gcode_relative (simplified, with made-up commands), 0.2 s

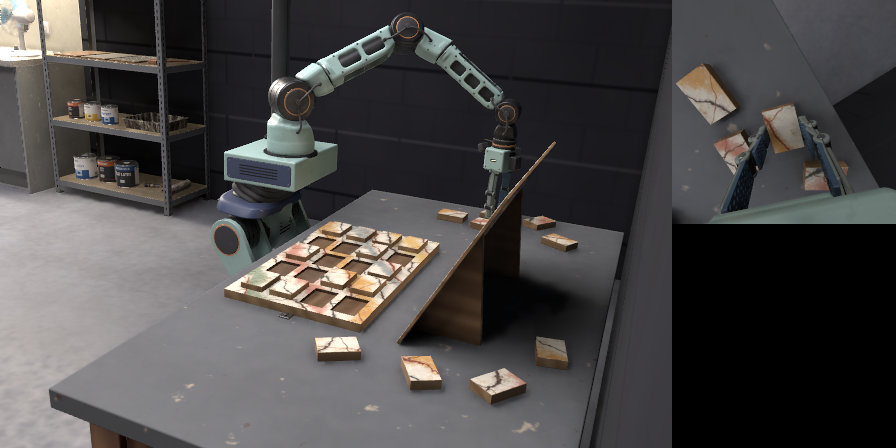R 562 251 29, 0 0 -100, 34 94 0, 50. Base. Camera 873 -1581 599, -38 86 -33, 91 42 4

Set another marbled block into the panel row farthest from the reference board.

G91 G1 X-0.1 Y-0.1 Z8.0 A0.0 B0.0 C0.0 S44.8
